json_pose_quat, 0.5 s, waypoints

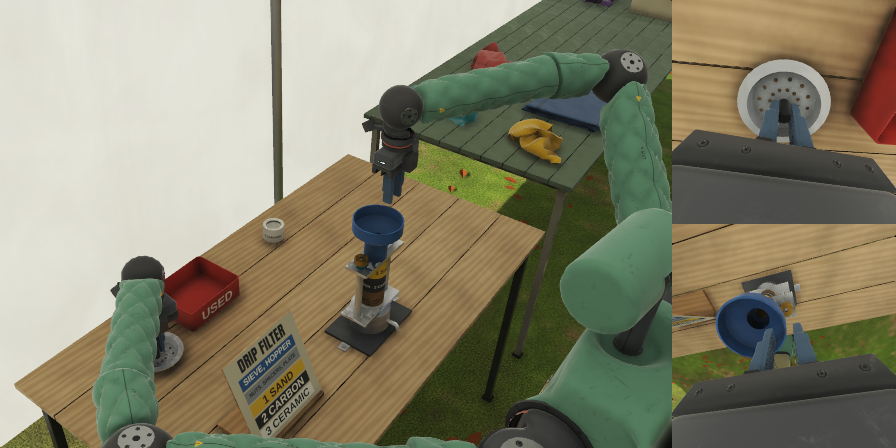R 644 -130 344, 0 0 -100, 16 -99 0, 26. L 888 353 28, 0 0 -100, 2 -100 0, 15. Base. Camera -121 862 1169, 55 -59 -59, -71 -70 4
{"right": {"position": [0.644, -0.130, 0.344], "rotation": [0.002, 0.997, 0.079, -0.001], "gripper": 0.026}, "left": {"position": [0.888, 0.353, 0.028], "rotation": [0.000, -1.000, -0.008, 0.000], "gripper": 0.015}, "base": [0.000, 0.000, 0.000]}

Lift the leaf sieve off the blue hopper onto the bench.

{"right": {"position": [0.643, -0.131, 0.327]}, "left": {"position": [0.887, 0.353, 0.027], "rotation": [0.000, -1.000, -0.008, 0.001], "gripper": 0.040}}
